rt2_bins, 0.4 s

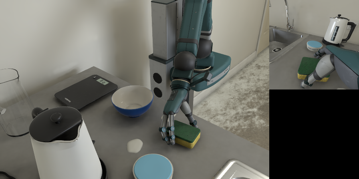R 336 -501 23, 52 -15 -84, -13 -99 10, 94, tips 15 -7 124, 21 101 125, 4 102 125. Camera 681 -991 581, -63 56 -55, 70 71 -8

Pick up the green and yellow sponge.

0 128 127 127 128 128 128 7 128 128 128 128 128 128 128 128 128
